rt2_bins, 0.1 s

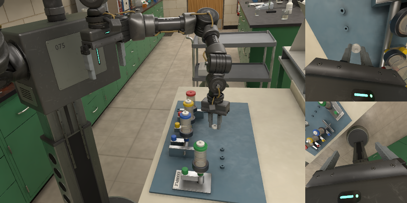R 314 -32 494, 0 0 -100, 0 -100 0, 110. L 464 380 108, 1 0 -100, -100 -8 -1, 26. Camera 873 -485 738, -58 67 -46, 78 62 -9

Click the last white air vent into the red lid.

0 128 128 128 128 128 128 0 116 135 139 128 128 128 218
